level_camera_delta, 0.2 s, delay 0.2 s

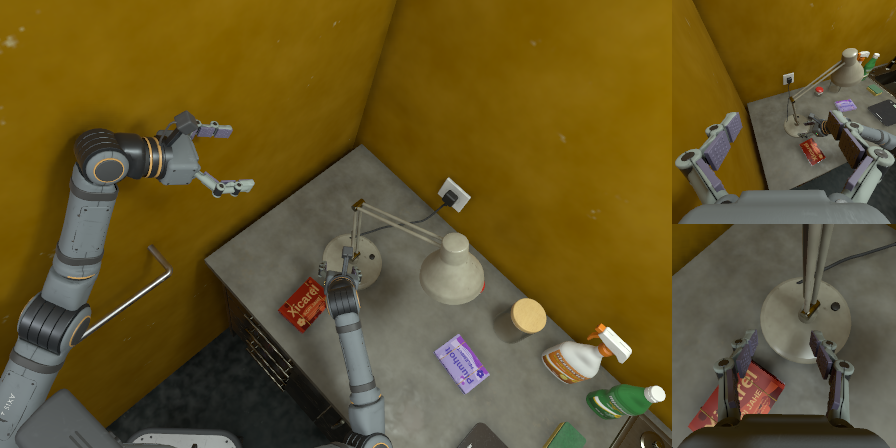R 186 1214 490, 8 76 65, 99 0 -12, 70. L -61 743 500, 83 42 36, 40 0 -92, 106. Camera 2197, 13 88 45, 99 -14 0

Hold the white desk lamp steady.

R544508518496463500500 L500500500
